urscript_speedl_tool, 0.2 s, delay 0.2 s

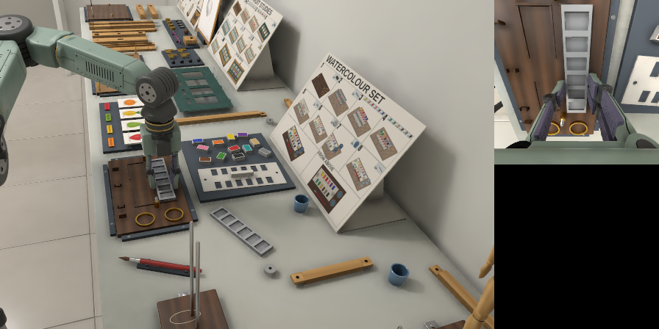R -159 633 809, 0 100 0, 95 0 33, 37. Base. Camera 667, 4 58 81, 100 -7 0

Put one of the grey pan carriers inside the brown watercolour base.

speedl(in_tool([0.000, 0.000, 0.000, 0.00, 0.00, 0.00]), a=5)
rq_move(144)
set_base([0.000, 0.000, 0.00])
